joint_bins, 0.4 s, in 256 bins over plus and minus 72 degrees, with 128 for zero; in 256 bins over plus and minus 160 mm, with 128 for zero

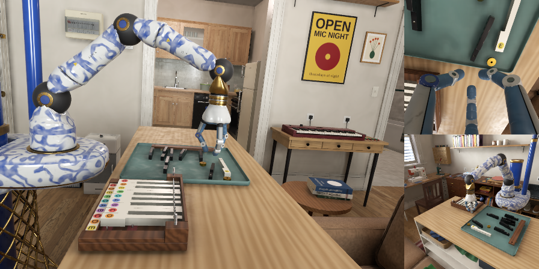R joints 1 40 -18 77 13 66 0, 592 -114 978, -1 1 -100, 93 -36 -1, 29, tips 0 -23 146, 19 11 146, -19 11 147. Torso joints 529. Base. Camera 431 -933 1209, 14 97 -22, 99 -13 8

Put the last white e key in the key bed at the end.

119 145 136 98 122 140 121 54 128 128 128 128 128 128 128 128 128 128 128 128 128
